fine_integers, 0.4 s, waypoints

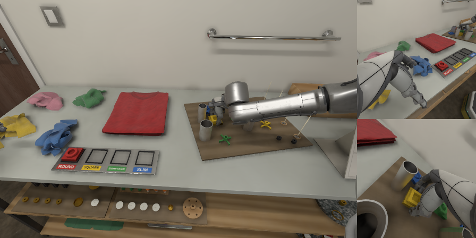R 680 -348 29, 2 -1 -100, 99 -16 2, 51, tips 13 16 134, 26 84 135, 7 84 135, -11 43 68. L 640 490 147, -26 -42 -87, -85 53 0, 104, tips 9 10 133, 25 -112 135, 7 -113 135, -11 -113 131. Base. Head -15 40. Camera 138 -21 536, 74 -20 -64, -26 -97 0
68000,-34793,2881,23798,20193,197,5148,1291,1597,13396,2554,8354,13525,711,8376,13496,-1110,4343,6819,63967,49004,14660,12876,-23316,3493,10370,877,991,13309,2490,-11245,13485,651,-11257,13531,-1136,-11318,13131,0,0,0,-2598,6947

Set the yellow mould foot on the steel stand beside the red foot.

67931,-34652,6762,23932,20136,157,3680,1291,3099,13196,2453,7548,13423,706,7565,13396,-1110,4447,6309,63979,48977,14683,12908,-23379,3412,10370,877,991,13309,2491,-11245,13485,651,-11257,13531,-1137,-11318,13131,-10,-11,2,-2593,6947
